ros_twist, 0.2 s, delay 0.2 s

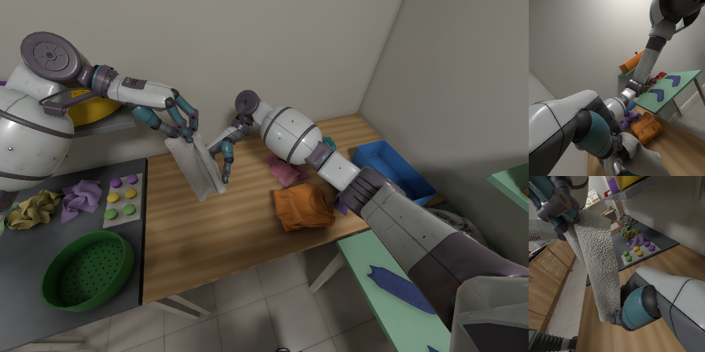R 583 75 168, -80 -2 -60, 17 95 -25, 0, tips 22 50 154, 30 68 156, 6 62 155. L 583 142 355, -1 -35 -94, 7 94 -35, 0, tips 22 -48 153, 31 -67 156, 6 -68 151. Base. Head -7 51. Camera 156 -9 694, 62 -8 -78, -12 -99 0

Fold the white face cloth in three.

right_twist: {linear: {x: 0.019, y: -0.036, z: 0.034}, angular: {x: 0.05, y: -0.17, z: -0.27}}
right_gripper: {position: 0.000}
right_thumb: {thumb_x: 0.000, thumb_y: 0.000, thumb_z: 0.000}
right_index: {index_x: 0.000, index_y: 0.000, index_z: 0.000}
right_middle: {middle_x: 0.000, middle_y: 0.000, middle_z: 0.000}
left_twist: {linear: {x: -0.005, y: 0.012, z: -0.012}, angular: {x: 0.00, y: 0.01, z: 0.19}}
left_gripper: {position: 0.000}
left_thumb: {thumb_x: 0.000, thumb_y: 0.000, thumb_z: 0.000}
left_index: {index_x: 0.000, index_y: 0.000, index_z: 0.000}
left_middle: {middle_x: 0.000, middle_y: 0.000, middle_z: 0.000}
cmd_vel: {linear: {x: 0.000, y: 0.000}, angular: {z: 0.00}}
head: {pan: 0.00, tilt: 0.00}
